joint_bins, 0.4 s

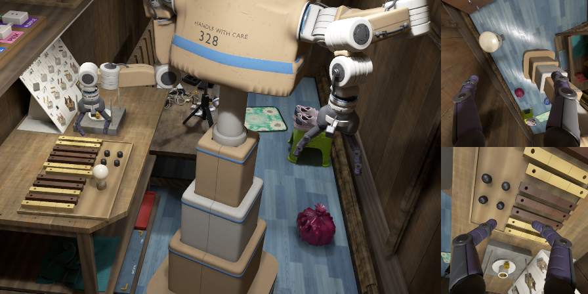R joints -7 -9 54 107 3 -96 -7, 157 -480 120, 0 0 -100, 63 -77 0, 62, tips 0 -40 146, 0 39 147. L joints 129 45 -125 92 -84 26 -140, 400 394 467, 0 0 -100, 0 -100 0, 126, tips 0 75 146, 0 -74 147. Torso joints 734. Base. Camera 1339 476 1113, -77 -29 -57, -40 91 7

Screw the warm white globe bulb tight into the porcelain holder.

129 142 56 125 98 119 130 127 128 128 128 128 128 128 128 128 128 128 128 128 128 255 128 128 128 128 128 128 128 128 128 128
